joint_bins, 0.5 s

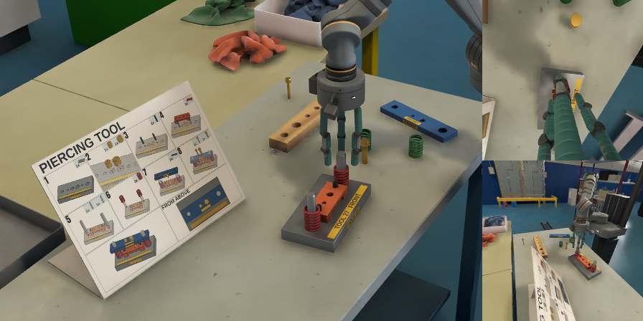R joints 12 -61 25 106 -14 57 64, 442 241 106, 0 1 -100, -50 -87 -1, 51. Torso joints 764. Base. Camera -315 1513 1081, 53 -65 -55, -80 -59 -8

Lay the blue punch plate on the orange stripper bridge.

156 149 128 134 129 121 123 206 128 128 128 128
